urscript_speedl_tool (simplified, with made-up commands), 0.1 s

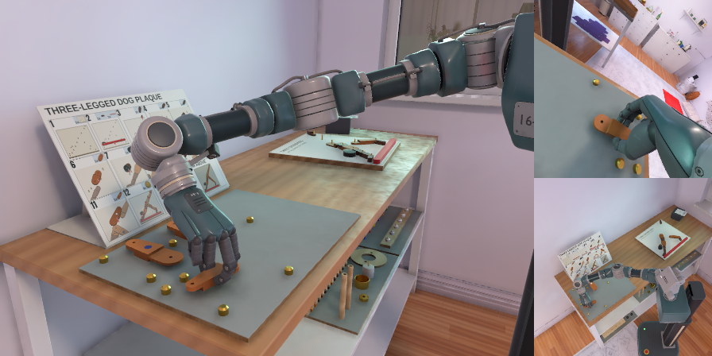R -84 338 564, 0 100 1, 78 0 -63, 22, tips 15 27 124, 24 64 125, 6 64 125, -10 40 61, -21 40 56. Base. Camera 368, 0 31 95, 100 0 0

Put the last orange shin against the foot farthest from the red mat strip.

speedl(in_tool([0.077, -0.053, -0.181, 0.00, 0.01, 0.53]), a=5)
rq_move(235)
set_thumb([0.000, 0.000, 0.000])
set_index([0.000, 0.000, 0.000])
set_middle([0.000, 0.000, 0.000])
set_ring([0.001, 0.000, -0.017])
set_little([0.000, 0.000, 0.000])
set_base([0.000, 0.000, 0.00])
